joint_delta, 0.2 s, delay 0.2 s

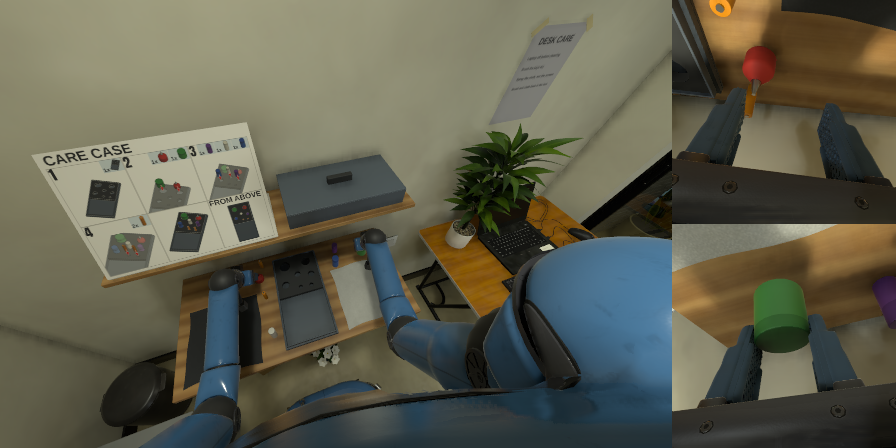R joints 11 13 78 2 -61 -3, 617 -312 75, 49 -7 -87, 14 99 0, 41. L joints -5 9 87 1 -66 -2, 602 167 97, 49 -6 -87, 12 99 0, 62. Torso joints 804. Base. Camera 105 -25 905, 61 -20 -77, -32 -95 0

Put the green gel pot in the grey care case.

R462385655492458517490 L500502496500501500500 B500500500
